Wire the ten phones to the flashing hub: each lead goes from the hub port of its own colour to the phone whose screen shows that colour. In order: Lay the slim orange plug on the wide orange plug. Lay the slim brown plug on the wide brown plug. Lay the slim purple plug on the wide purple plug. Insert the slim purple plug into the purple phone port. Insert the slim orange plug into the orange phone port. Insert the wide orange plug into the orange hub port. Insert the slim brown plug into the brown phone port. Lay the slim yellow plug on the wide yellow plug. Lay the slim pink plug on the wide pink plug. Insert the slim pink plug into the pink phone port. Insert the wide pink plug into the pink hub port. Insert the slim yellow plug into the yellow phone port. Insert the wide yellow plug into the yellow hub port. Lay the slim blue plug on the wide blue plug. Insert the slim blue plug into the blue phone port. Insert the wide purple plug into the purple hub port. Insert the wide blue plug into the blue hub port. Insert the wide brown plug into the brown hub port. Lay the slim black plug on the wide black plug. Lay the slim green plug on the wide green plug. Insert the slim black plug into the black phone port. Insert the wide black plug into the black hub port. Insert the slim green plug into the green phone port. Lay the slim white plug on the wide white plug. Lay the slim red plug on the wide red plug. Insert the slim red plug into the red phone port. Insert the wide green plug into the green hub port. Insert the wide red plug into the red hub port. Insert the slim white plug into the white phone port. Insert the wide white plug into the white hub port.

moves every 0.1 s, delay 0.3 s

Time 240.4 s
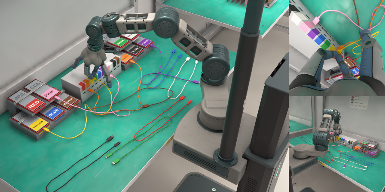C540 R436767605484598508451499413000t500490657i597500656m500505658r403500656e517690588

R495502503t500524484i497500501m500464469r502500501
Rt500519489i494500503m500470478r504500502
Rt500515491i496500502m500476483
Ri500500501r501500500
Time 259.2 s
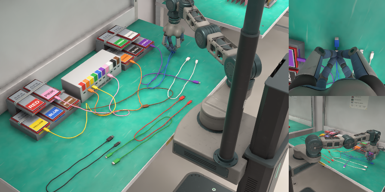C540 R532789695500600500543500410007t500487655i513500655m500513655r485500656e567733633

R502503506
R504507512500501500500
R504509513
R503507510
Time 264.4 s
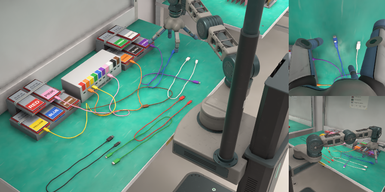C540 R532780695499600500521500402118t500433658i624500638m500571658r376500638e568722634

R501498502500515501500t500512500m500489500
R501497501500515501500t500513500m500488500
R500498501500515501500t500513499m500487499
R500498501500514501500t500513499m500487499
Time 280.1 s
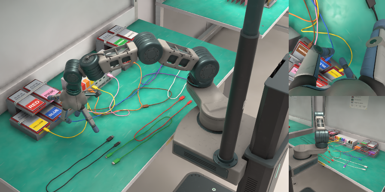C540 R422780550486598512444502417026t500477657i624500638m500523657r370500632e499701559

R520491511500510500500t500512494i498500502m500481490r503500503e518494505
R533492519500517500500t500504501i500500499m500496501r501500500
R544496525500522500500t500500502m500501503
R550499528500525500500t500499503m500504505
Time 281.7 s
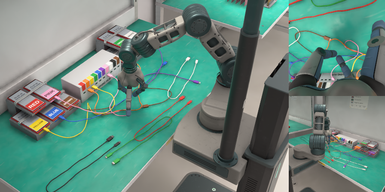C540 R482777585502598518400500509002t500488656i621500640m500509655r379500640e546679574

R552500530500526500500t500498502i503500497m500505503r497500497
R551500530500526500500i505500496m500506503
R551500529500526499500
R551500529500527499500
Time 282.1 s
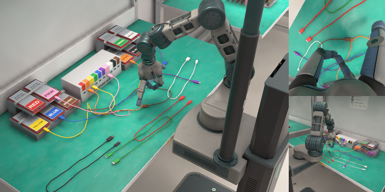C540 R504777597509598516412500547000t500490655i621500641m500507654r379500641e559674578

R551500529500527499500
R552500529500526500500
R551500530501526500500e522502501
R552500530501526499500
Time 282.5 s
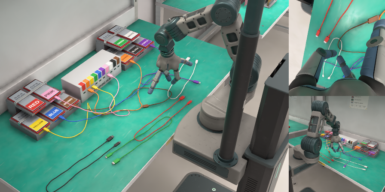C540 R528777612514598510441500580006t500487658i624500638m500512657r376500638e572672579

R550500528500525499500
R540500523500520500500
R528500516501515500500
R517499509501509499500
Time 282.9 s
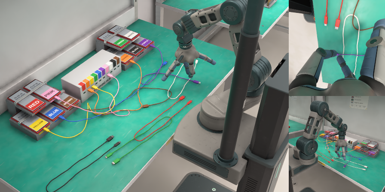C540 R551777625517598504476500597006t500487658i624500638m500512657r376500638e581672581

R509500506500505499500
R505500503
R502500501500501500500
hold
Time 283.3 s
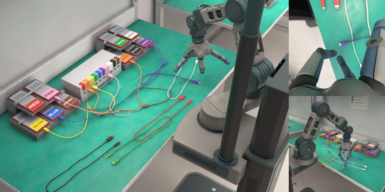C540 R563777632518598500498500600006t500487658i624500638m500512657r376500638e586672583

hold
hold
R493507501500511500500
R486517503500522500500
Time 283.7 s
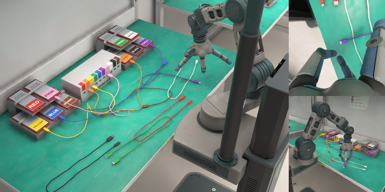C540 R565777633518598499502500600006t500487658i624500638m500512657r376500638e586672584

R483529504501526500500
R485536503501523500500e483519522
R492531501500514500500e488517517
R497521500e494511509
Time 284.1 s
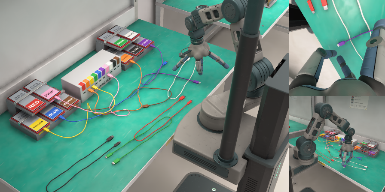C540 R561782634518598496522500597006t500487658i624500638m500512657r376500638e583674588

R499511500
R500506500
hold
Rm500498500
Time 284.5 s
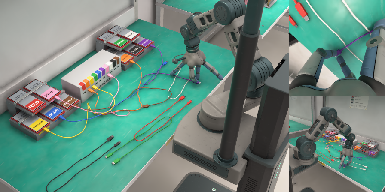C540 R558793634517598493539500592006t500487658i624500638m500512657r376500638e578681595

Rt500506497i499500501m500492496r502500502
Ri498500502r503500503
Ri497500503r503500503
Rt500503498m500495497r505500504
Rt500504498i497500502m500494496r505500504
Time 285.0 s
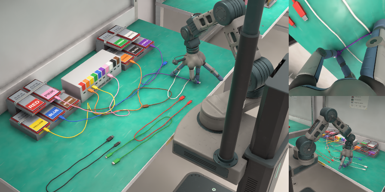C540 R558795634517598493539500592004t500488657i624500638m500511657r376500638e577681595

Ri497500502m500492496
Rt500505497i497500503m500491495r503500502
Rt500506497i494500505m500490495r503500502
Rt500507497i494500505m500489494r503500502
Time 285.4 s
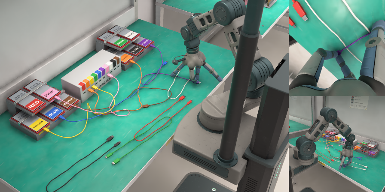C540 R558795634517598493539500592000t500491655i622500640m500508655r382500643e577681595

Rt500508496i496500503m500488493r502500502
Ri496500503m500487492r502500502
Rt500509495i495500503m500485491
Rt500510494i494500504m500484490r502500501
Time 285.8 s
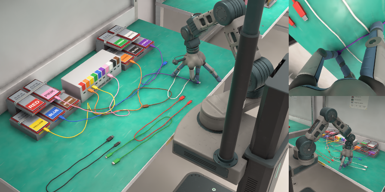C540 R558795634517598493538500592000t500491656i619500643m500508655r385500645e577681595

Rt500511494i493500505m500483489r502500501
Rt500511493i496500503m500482488r502500501
hold
Rt500513492i495500504m500480487r501500501
R500499499t500514492m500479486r502500501
R497489499500498499500t500514491i494500504m500478485
R490478499500492499500t500515491i493500505m500477484r502500502
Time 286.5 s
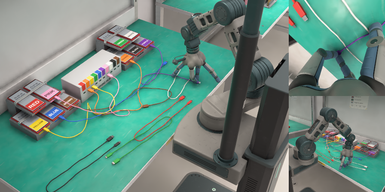C540 R558795634516598493538500592000t500491656i617500644m500508655r389500648e578681595

R471476498500478500500i493500505r505500503
R454480497500465500500t500513492i493500504m500479486r507500504
R443485496500457499500t500516490i493500504m500475482r504500502
R440487496500454499500t500518488i494500504m500473480r505500503
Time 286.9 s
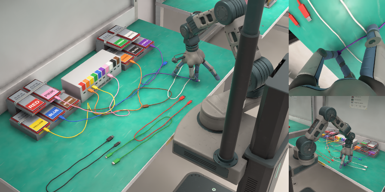C540 R556790634517598494534500594000t500491656i612500648m500508656r391500649e578679593

R440488496500454500500i495500503m500472479r504500502
R440489496500454500500t500519487m500471478r503500501e473502497
R440489496500453500500t500520487i500500499m500470477r500500499e474504497
R441489495500453500500t500520486m500469476r498500499e474504498
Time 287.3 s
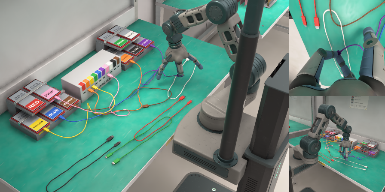C540 R534783632518598505476500597000t500491656i604500653m500508656r397500653e567677591

R441489496500454500500t500521486i502500499m500468475
R441489497500454501500t500522485m500468474
R441489497500453501500t500522484m500467472
R441488496501453500500
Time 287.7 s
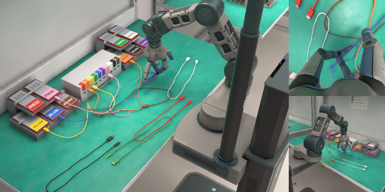C540 R509778630511598514419500559000t500491656i601500654m500508656r399500654e556679590

R440488496501453500500t500524483i499500501m500465470r501500501
R440489497500454501500e472512507
R441489498500454501500t500525482i498500501m500463468r502500501
R444490498500456501500
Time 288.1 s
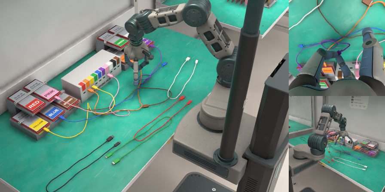C540 R483773629499598518400500494000t500492655i603500653m500508656r397500653e544680591

R450494501500465501500t500526481m500462466
R459499506501476501500t500526480i499500500m500461465r502500501
R473502509501487501500t500527480i498500501m500460464r502500501
R483504508
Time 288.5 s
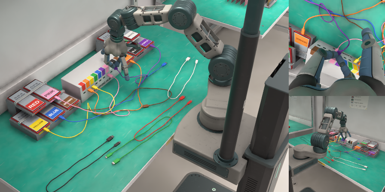C540 R457768627488598513426500433000t500492655i601500654m500508656r399500654e530685595

R491504506
R495502504500500500500t500523484i497500501m500465471r503500501
R498501502500500500500t500518488i495500502m500472479r505500502
Rt500513492i495500502m500479486r506500502
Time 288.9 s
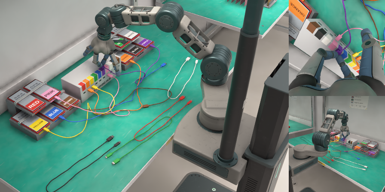C540 R444769629485598510444500417000t500492655i599500655m500508656r401500655e520690598

Rt500511493i497500501m500481487r503500501
Ri501500500r499500500
hold
R500504499
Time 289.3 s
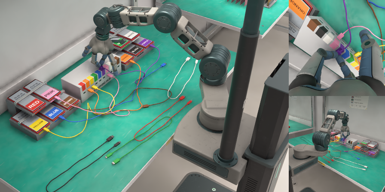C540 R443769630485598510444500417000t500492655i596500657m500508656r404500657e518691599

R500508499501500501500
R501507498504500506500i501500499m500481488r499500499
R502503498507500510500
R503504498508500512500t500515491m500477484
R503504498509500513500t500518489m500473480e527495488
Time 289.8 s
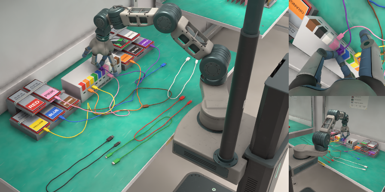C540 R443771630484598511444500417000t500491655i596500657m500508655r404500657e519691598

R504505498509500513500t500521486m500469476r499500500
R504505498508500512500t500524483m500466471
R502504498505500507500t500526481m500462467
R501504499t500527479m500461464
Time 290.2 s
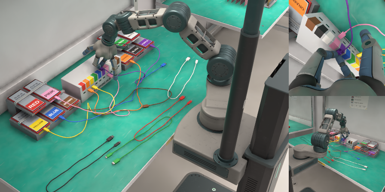C540 R443771630470593520444500417000t500491655i597500656m500508655r403500656e529688594

hold
hold
R507497496
R516491490
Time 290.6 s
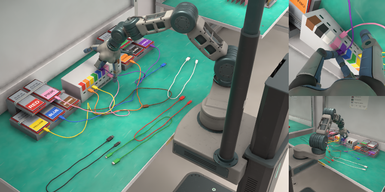C540 R443771629457586529444500417000t500491655i597500656m500508655r402500656e534687591

R526492483
R532500478499500499500t500525481m500463467r501500500
R530512479498500497500t500521486i497500501m500469475r504500501
R524520483498500497500t500518489m500473480r503500501
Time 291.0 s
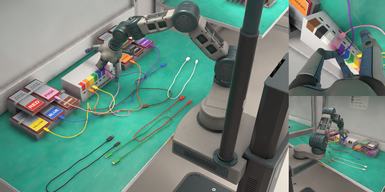C540 R445770628458586529444500417000t500491655i597500656m500508655r402500656e537685590

R513526490t500517489i498500501m500474481
R504526497t500515491i501500500m500477484r499500500
R499520501e492511502
R499512501r498500499
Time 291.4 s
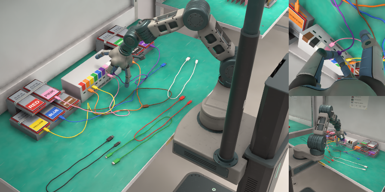C540 R458772620460587528443500418000t500491655i596500656m500508655r405500657e545680585

R500505500
hold
hold
hold
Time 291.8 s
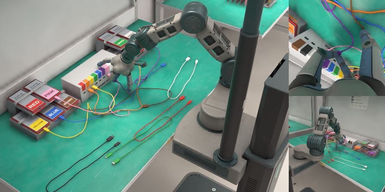C540 R460782619460588527443500417000t500491655i596500656m500508655r404500657e543684586

hold
R490501507499499499500
R481502512498499499500
R482503512
R487501508
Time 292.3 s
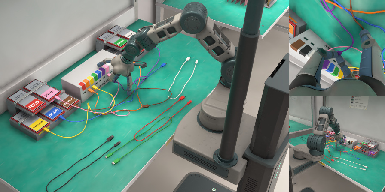C540 R460782619460588527444500417000t500491655i596500656m500508655r403500656e543684586

R492499505
R494499504
hold
Rt500517489i501500499m500474481
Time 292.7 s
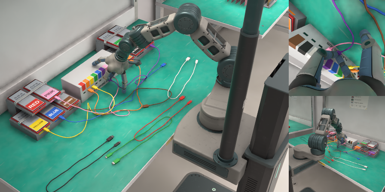C540 R453783623461589525444499417000t500491655i596500656m500508655r403500656e537687590

Rt500520487m500470477
Rt500523484m500466472
R499500502t500527480m500461465r499500500
R497500502t500528479m500460463
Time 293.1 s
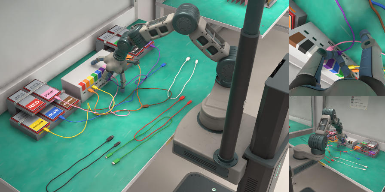C540 R452783624461589525444499417000t500491655i596500656m500508655r403500656e536688590

R496500503501500500500
R495500504501501499500
R494500504502501500500
hold
R495500504
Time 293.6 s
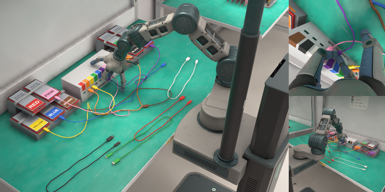C540 R452783624462589525444499417000t500491655i597500656m500508655r402500656e535688590

hold
hold
R495500503503502499500
R494500503505503498500
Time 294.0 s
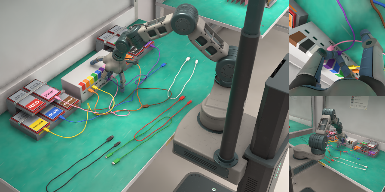C540 R451783624463589526444501417000t500491655i597500656m500508655r402500656e534688590

hold
R495500504502501501500
R496500504
hold
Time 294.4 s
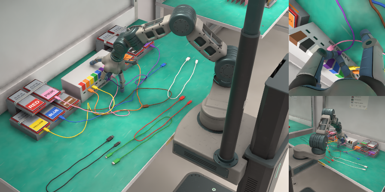C540 R451783624466589529443505418000t500491655i597500656m500508655r402500656e532688589

hold
R496500505497498504500
R497500506493496506500
R497500506495496506500
hold
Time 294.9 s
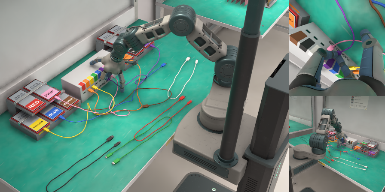C540 R451783624466589530442506419000t500491655i597500656m500508655r402500656e532688588

hold
R494500502507505496500
R493500500512508493500
R495501499509506494500
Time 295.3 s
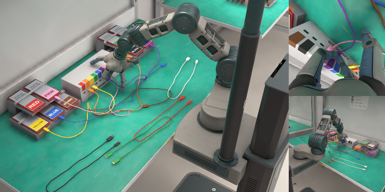C540 R451783624460589522446497416000t500491655i597500656m500508656r402500656e536688592

hold
hold
R498500503
R496500504
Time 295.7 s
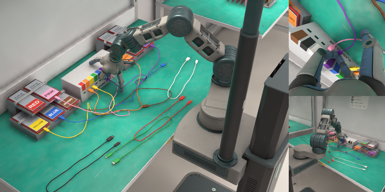C540 R450783624468589533441509420000t500491655i597500656m500508656r402500656e530689587

R495500505e497506501
R494500505
R494500506
hold
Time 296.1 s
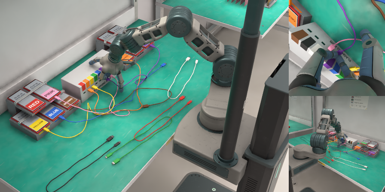C540 R450783624469589534440510420000t500491655i597500656m500508656r402500656e529689587

R498500502
hold
hold
hold
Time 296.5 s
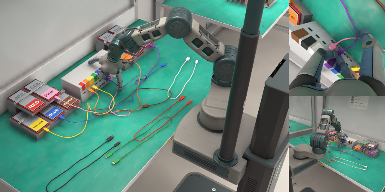C540 R449783625469589534440510420000t500491655i597500656m500508656r402500656e529690587

Rt500524482i504500499m500464468r497500498
R498500502t500512492i514500493m500480486r486500492
R499500501t500497500i521500488m500501499r481500488
Rt500493502i518500488m500508502r481500487
R500499501t500492503i512500491m500510503r485500488
Rt500495502i508500493m500511504r492500493
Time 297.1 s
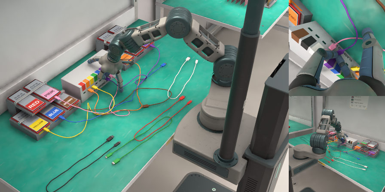C540 R449783625469589534440510420000t500491655i602500654m500508656r398500654e529690587

Rm500510503r495500496
Rm500509503r499500499
Ri502500498r499500499
Rm500507503
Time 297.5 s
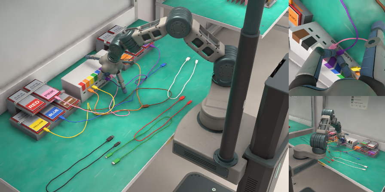C540 R449783625469589535440510421010t500484658i622500640m500513656r378500639e529690587

R500499500500500501500
R507498497495497503500
R515497494491495505500
R519499492492497503500m500498500
R514501492m500495499
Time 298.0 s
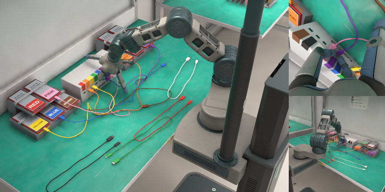C540 R449783625469589535440510420013t500484657i624500638m500516657r376500638e529690587

R506507494499499500500m500495498
R502509498
R501509501
R500507500
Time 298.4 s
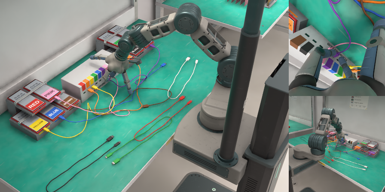C540 R455783622464590525444500417016t500484658i624500638m500519659r376500638e537686589

hold
hold
hold
Rt500503499m500495498
